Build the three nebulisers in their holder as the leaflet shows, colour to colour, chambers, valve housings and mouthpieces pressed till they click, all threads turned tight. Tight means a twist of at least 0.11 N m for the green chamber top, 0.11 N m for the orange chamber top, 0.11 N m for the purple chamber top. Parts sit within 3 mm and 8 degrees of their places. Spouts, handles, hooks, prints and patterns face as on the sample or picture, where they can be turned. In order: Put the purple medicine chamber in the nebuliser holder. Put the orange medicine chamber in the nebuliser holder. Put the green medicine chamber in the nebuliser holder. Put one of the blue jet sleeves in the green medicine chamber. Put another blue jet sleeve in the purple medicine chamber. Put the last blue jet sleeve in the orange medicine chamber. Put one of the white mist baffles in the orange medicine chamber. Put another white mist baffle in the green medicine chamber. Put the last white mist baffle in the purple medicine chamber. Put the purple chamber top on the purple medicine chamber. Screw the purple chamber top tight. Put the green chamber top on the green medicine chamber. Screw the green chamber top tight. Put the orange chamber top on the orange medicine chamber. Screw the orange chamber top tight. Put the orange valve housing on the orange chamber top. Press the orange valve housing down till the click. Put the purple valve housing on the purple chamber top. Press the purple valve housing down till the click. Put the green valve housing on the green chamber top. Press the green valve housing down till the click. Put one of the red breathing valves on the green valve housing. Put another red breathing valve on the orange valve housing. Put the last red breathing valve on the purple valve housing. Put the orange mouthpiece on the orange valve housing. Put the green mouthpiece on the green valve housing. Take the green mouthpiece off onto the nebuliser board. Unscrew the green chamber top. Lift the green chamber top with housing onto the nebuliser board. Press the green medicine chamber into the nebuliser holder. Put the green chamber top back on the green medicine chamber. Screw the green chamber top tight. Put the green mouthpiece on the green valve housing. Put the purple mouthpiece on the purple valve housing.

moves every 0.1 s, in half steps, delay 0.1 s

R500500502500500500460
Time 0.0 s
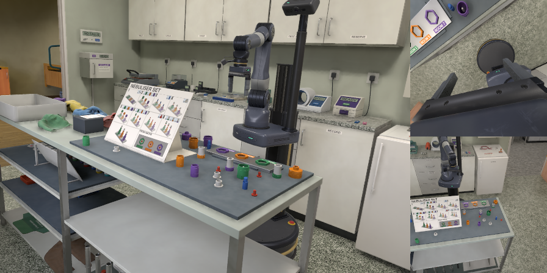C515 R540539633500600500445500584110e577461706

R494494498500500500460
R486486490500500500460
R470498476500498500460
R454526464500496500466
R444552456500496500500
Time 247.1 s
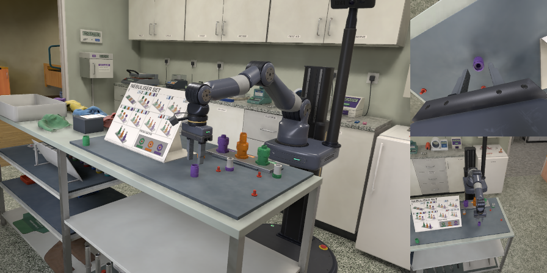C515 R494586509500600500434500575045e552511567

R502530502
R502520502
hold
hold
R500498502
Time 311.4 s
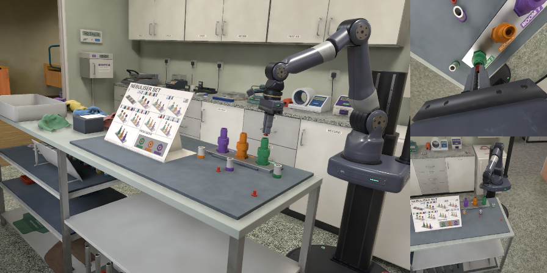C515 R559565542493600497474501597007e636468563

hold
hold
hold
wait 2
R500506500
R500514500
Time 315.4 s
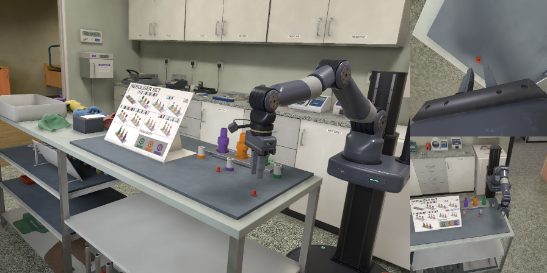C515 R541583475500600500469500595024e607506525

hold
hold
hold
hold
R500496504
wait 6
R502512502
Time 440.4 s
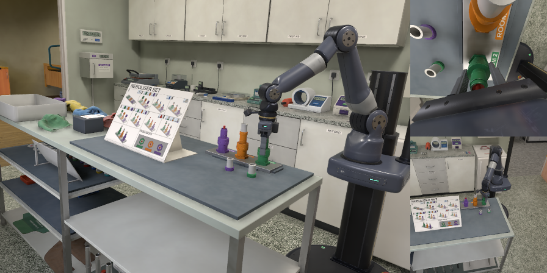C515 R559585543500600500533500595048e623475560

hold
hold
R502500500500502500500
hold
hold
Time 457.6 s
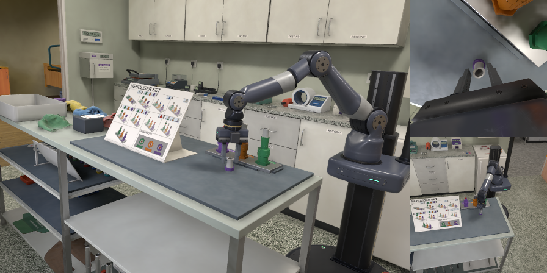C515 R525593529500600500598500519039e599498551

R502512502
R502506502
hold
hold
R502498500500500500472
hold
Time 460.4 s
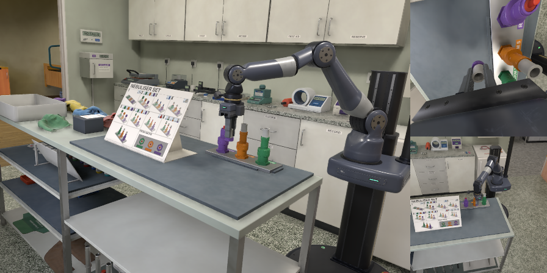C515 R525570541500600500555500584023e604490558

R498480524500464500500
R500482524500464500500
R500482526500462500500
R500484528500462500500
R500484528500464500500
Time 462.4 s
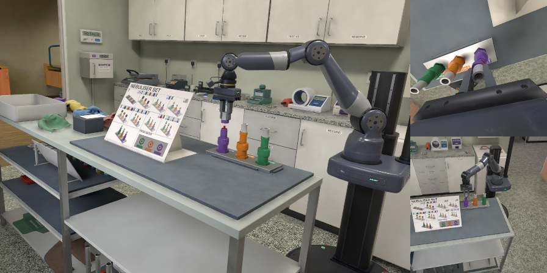C515 R521560574500600500427500568023e605488573

R502520506
hold
R502500500500500502500
hold
hold
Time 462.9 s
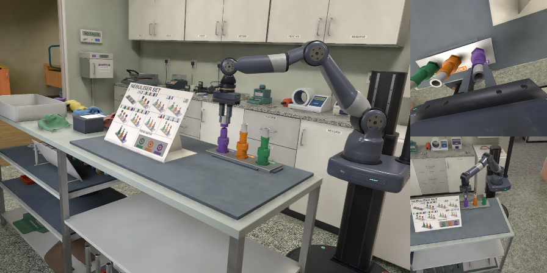C515 R521564576500600500424500565023e604489574

hold
hold
R502496498
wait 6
R502506502500500500507
R502512502500502500500
R502510500500512500500
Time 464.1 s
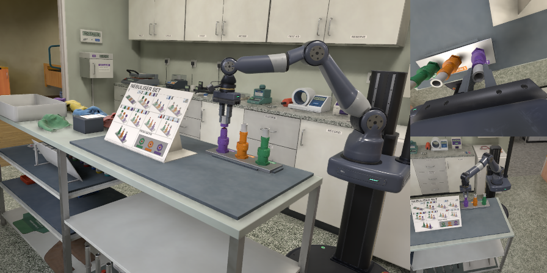C515 R521564575499600499424500565023e604489574

R502504500500522500500
R502502500500528500507
R502500500500530500500
R502500500500530500500
R502500500500528500500
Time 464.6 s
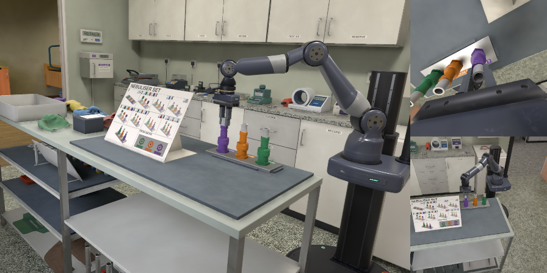C515 R521566576500600500437500577023e604489574

R502502500500528500500
R502502500500530500500
R502502500500530500500
R502504500500526500500
R502504500500516500500
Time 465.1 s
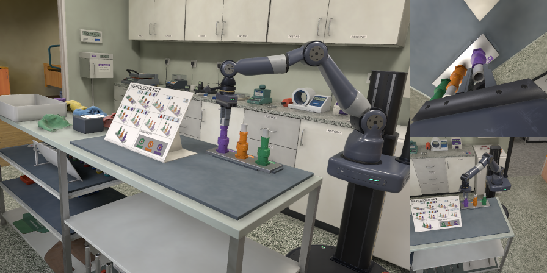C515 R521566576500600500463500593024e604489574

R502504500
hold
hold
R502514500
R502526500
R504534500
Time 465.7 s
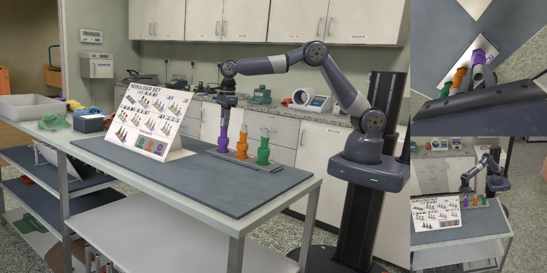C515 R521567576499600500470500595024e604489574

R502536500
R502536500
hold
R498500500500500500500
hold
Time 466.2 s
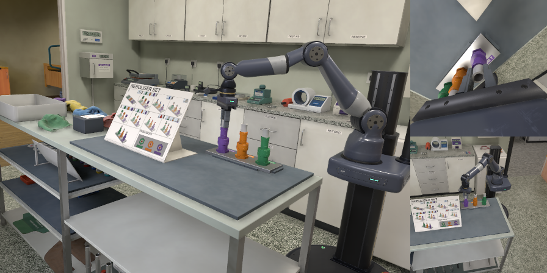C515 R521568576499600499470500595024e603489574

hold
hold
hold
R502502500500498502509
hold
hold
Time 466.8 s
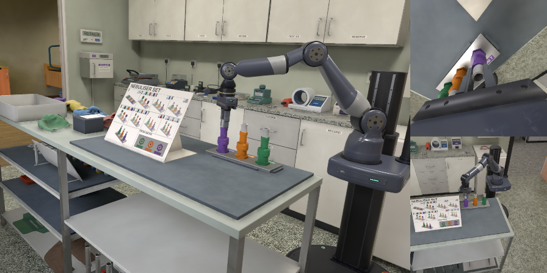C515 R521568576499600499470500595024e603489574

hold
hold
R502500500
R502498500
R502494500
R502490500
R502488500500498500509
R502488500500498500509
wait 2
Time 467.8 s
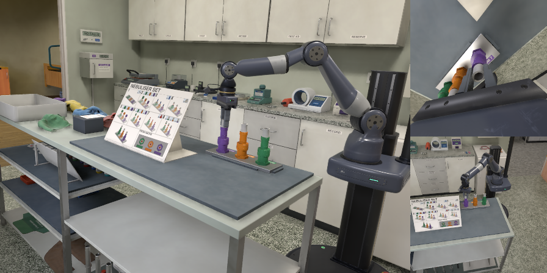C515 R521567576499600499469500595024e604489574

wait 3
R502496500
hold
hold
R502496500500502502510
R502496500500502502509
R502496500500500500500
hold
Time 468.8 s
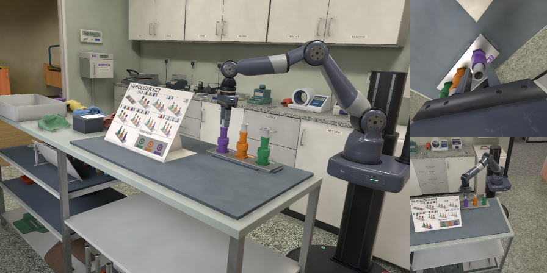C515 R521567576498600499470500595033e604488574

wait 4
R502500500
hold
R502500500
hold
hold
R502480500
R504460500
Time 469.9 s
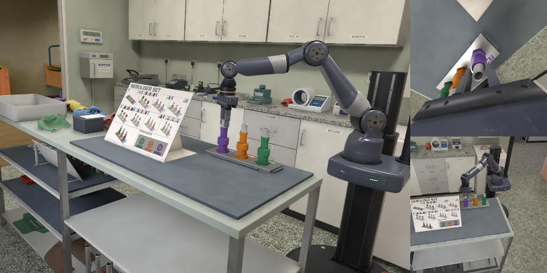C515 R521567576499600499469500595033e604489574

R510442502
R520432502500500500527
R542420502
R560420502
R566428504
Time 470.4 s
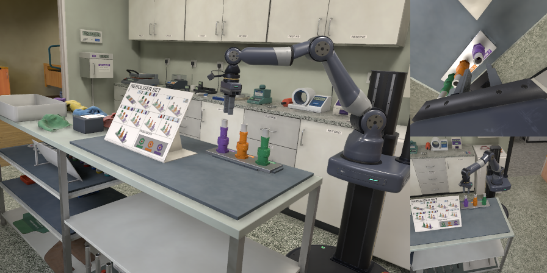C515 R526552576499600499469500595042e610483574

R560448504
R542482502
R524508500
R510512500
hold
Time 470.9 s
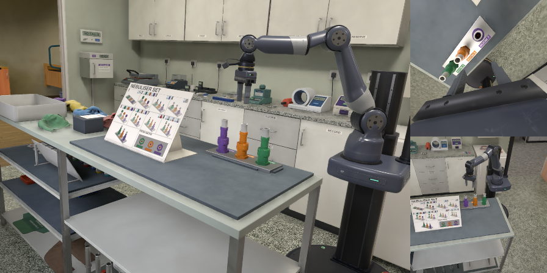C515 R539542576499600499469500595060e623473574

hold
hold
hold
hold
R500498500
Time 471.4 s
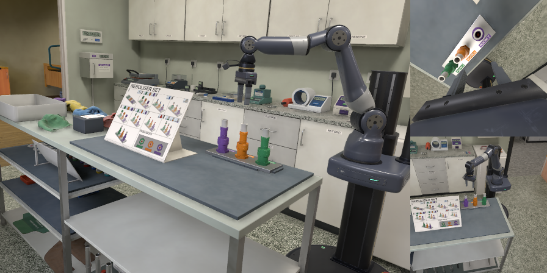C515 R539543576499600499469500595060e623473574

hold
hold
hold
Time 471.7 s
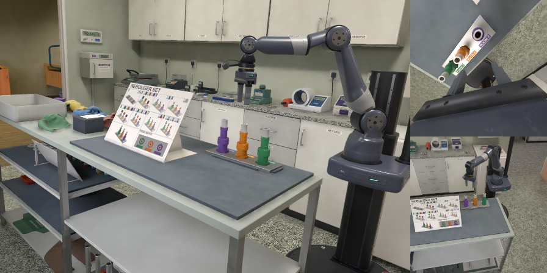C515 R539543576499600499469500595060e623473574

hold
hold
hold
hold
hold
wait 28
done
